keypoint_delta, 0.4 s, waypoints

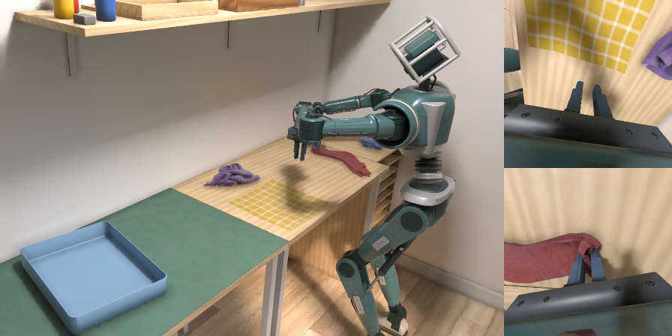R 388 925 2318, 8 100 -4, -91 9 42, 12. L 250 798 1893, 0 100 0, -81 0 59, 19. Base. Camera 1723, 3 41 91, 100 -6 0

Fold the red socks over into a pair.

R518465492474503511487498505 L500500500 B500500500
